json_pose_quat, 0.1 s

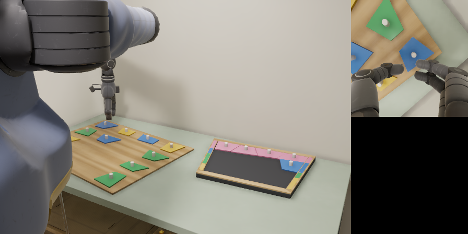R 1003 -26 56, 3 3 -100, 98 20 4, 24, tips 0 -24 158, 15 23 160, -15 22 160. Base. Camera -516 -470 600, 94 8 -33, 8 -100 0
{"arm": {"position": [1.003, -0.026, 0.056], "rotation": [0.001, 0.634, 0.773, 0.022], "gripper": 0.024, "thumb": [0.000, -0.024, 0.158], "index": [0.015, 0.023, 0.160], "middle": [-0.015, 0.022, 0.160]}, "base": [0.000, 0.000, 0.000]}

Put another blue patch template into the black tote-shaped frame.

{"arm": {"position": [1.012, -0.011, 0.051], "rotation": [0.005, 0.637, 0.771, 0.022], "gripper": 0.023, "index": [0.015, 0.022, 0.160]}}
